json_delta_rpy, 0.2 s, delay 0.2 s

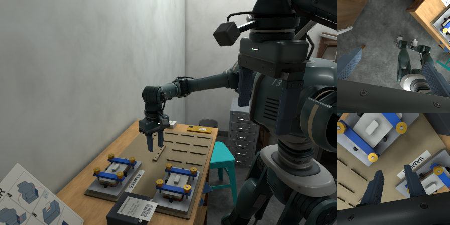R 476 -128 193, 1 0 -100, 86 50 1, 37. L 331 301 495, 0 0 -100, 0 -100 0, 110. Base. Camera 549 628 649, -16 -91 -39, -98 18 -3

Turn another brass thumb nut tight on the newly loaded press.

{"done": true}
